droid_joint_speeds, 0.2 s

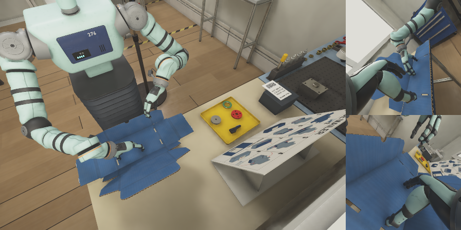R joints 50 24 -32 83 95 -90 -20, 510 -33 793, 1 3 -100, 5 100 3, 81, tips 13 -10 102, 18 89 104, 4 91 105. L joints 22 41 -15 132 78 -79 17, 425 124 890, 19 -22 -96, -55 78 -29, 51, tips 13 -8 105, 18 -72 105, 3 -71 106. Torso joints 209. Base. Camera 859 9 1463, -52 26 -81, 49 87 -4

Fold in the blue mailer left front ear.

[0.00, 0.01, 0.00, 0.01, 0.00, 0.00, 0.01, 0.11, 0.000, 0.000, 0.000, 0.000, 0.000, 0.000, -0.001, -0.005, 0.000, 0.24, 0.70, 0.05, -0.16, 0.90, -0.55, 0.00, 0.00, 0.000, 0.052, -0.004, 0.000, -0.047, -0.002, 0.000, -0.051, -0.002, -0.002, 0.000, 0.000, 0.00]
